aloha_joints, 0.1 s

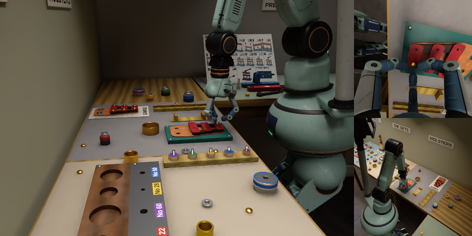R joints -26 18 140 -16 15 45, 260 135 41, 0 -1 -100, 100 -7 0, 22, tips 0 -20 133, 16 9 132, -16 10 132. Torso joints 272. Base. Camera 271 1074 379, 13 -93 -33, -99 -13 0
[-0.449, 0.319, 2.448, -0.272, 0.257, 0.777, 0.15, 0.000, -0.020, 0.133, 0.016, 0.009, 0.132, -0.016, 0.010, 0.132, 0.272, 0.000, 0.000, 0.000]

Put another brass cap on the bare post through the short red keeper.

[-0.449, 0.320, 2.448, -0.273, 0.256, 0.779, 0.17, 0.000, -0.020, 0.133, 0.016, 0.009, 0.133, -0.018, 0.010, 0.132, 0.272, 0.000, 0.000, 0.000]
